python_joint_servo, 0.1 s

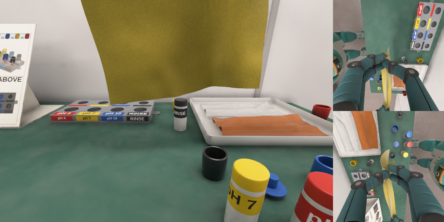R joints 131 58 -72 98 -61 104 74, 431 -97 1144, 0 0 -100, -100 2 0, 0, tips 0 -7 142, 12 6 145, -12 8 145. L joints 131 59 -73 98 -62 103 71, 435 99 1143, 1 0 -100, 100 -2 1, 0, tips 0 -5 141, 12 -15 144, -12 -15 145. Torso joints 430. Base. Head 0 20. Camera 196 0 1006, 94 0 -34, 0 -100 0
right.servo_j([2.287, 1.017, -1.248, 1.704, -1.066, 1.812, 1.298])
right.gripper.move(0.000)
right.move_thumb(0.000, -0.007, 0.142)
right.move_index(0.012, 0.006, 0.145)
right.move_middle(-0.012, 0.008, 0.145)
left.servo_j([2.293, 1.025, -1.265, 1.705, -1.074, 1.800, 1.247])
left.gripper.move(0.000)
left.move_thumb(0.000, -0.005, 0.141)
left.move_index(0.012, -0.015, 0.144)
left.move_middle(-0.012, -0.015, 0.145)
torso.move(0.430)
base.move(0.000, 0.000, 0.000)
head.move(-0.001, 0.350)

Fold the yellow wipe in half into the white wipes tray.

right.servo_j([2.286, 1.019, -1.248, 1.704, -1.066, 1.812, 1.297])
right.move_thumb(0.000, 0.014, 0.129)
right.move_index(0.012, -0.015, 0.133)
right.move_middle(-0.012, -0.012, 0.135)
left.servo_j([2.294, 1.023, -1.266, 1.703, -1.074, 1.801, 1.247])
left.move_thumb(0.000, -0.025, 0.126)
left.move_index(0.012, 0.001, 0.137)
left.move_middle(-0.012, 0.005, 0.136)
base.move(0.009, -0.033, 0.000)
